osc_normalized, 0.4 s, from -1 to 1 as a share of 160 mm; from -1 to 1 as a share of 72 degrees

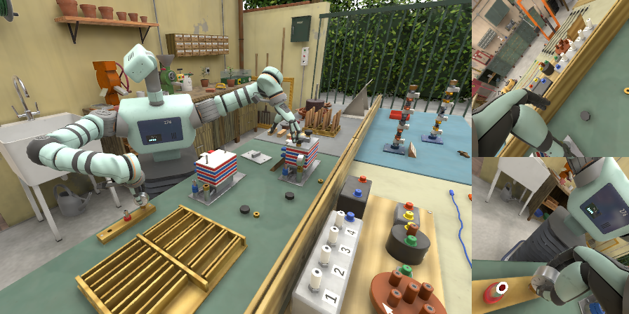R 458 -96 69, 0 0 -100, -99 14 0, 16, tips 13 24 104, 20 53 105, 6 53 105. L 497 433 249, -13 -6 -99, -84 -52 14, 81, tips 13 10 103, 18 -89 104, 3 -90 105. Base. Camera 1175 46 537, -86 26 -44, 30 95 -3

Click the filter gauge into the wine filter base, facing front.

[0.001, 0.083, 0.161, 0.001, 0.000, 0.298, 0.97, 0.011, 0.074, -0.042, -0.004, -0.034, -0.014, -0.005, -0.028, -0.021, 0.000, 0.000, 0.000, 0.000, 0.000, 0.000, -1.00, 0.000, 0.000, 0.000, 0.000, 0.000, 0.000, 0.000, 0.000, 0.000, 0.000, 0.000, 0.000]
